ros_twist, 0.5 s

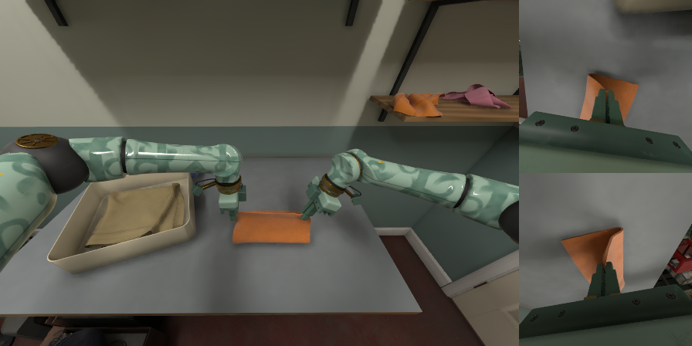R 493 -145 95, -6 42 -90, -100 -4 5, 3. L 488 83 98, -5 0 -100, 100 5 -5, 3. Base. Head 0 40. Camera 154 0 556, 77 0 -64, 0 -100 0

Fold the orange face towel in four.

right_twist: {linear: {x: 0.112, y: 0.000, z: -0.087}, angular: {x: 0.01, y: 0.27, z: 0.00}}
right_gripper: {position: 0.000}
left_twist: {linear: {x: 0.112, y: 0.003, z: -0.088}, angular: {x: -0.02, y: 0.26, z: 0.00}}
left_gripper: {position: 0.000}
cmd_vel: {linear: {x: 0.000, y: 0.000}, angular: {z: 0.000}}
head: {pan: 0.00, tilt: 0.00}
